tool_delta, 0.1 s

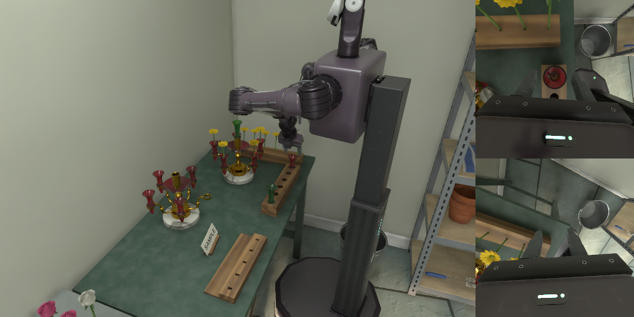R 348 793 1732, 0 100 0, 100 0 8, 44. L 250 838 1481, 21 91 36, 87 0 -50, 63. Base. Camera 984, -1 51 86, 100 3 0

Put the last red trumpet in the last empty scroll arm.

R500500500 L492501515 B500500500
